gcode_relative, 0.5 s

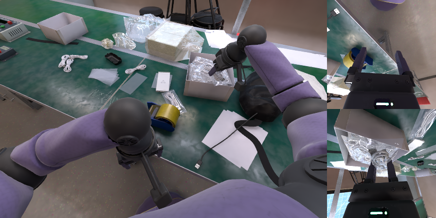R 438 -361 899, 42 1 -91, -1 100 0, 23. L 226 -18 902, 0 0 -100, 0 100 0, 68. Camera 116 -29 1249, 54 -21 -82, -36 -93 0

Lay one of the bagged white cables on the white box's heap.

T1 G91 G1 X35.5 Y-40.7 Z1.1 A0.3 B-0.3 C-18.4 S13.9
